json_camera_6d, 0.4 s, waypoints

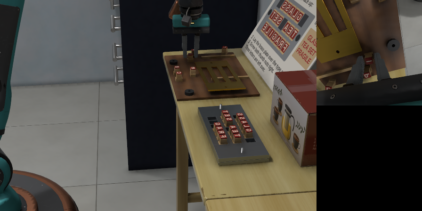R 102 -165 1553, 2 89 46, -100 2 0, 23. Camera 606, -2 -89 -46
{"arm": {"position": [0.102, -0.165, 1.553], "rotation": [0.011, 0.459, -0.888, -1.000, 0.019, -0.002], "gripper": 0.023}}

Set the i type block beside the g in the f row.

{"arm": {"position": [0.102, -0.174, 1.549], "rotation": [0.011, 0.459, -0.888, -1.000, 0.019, -0.002], "gripper": 0.000}}
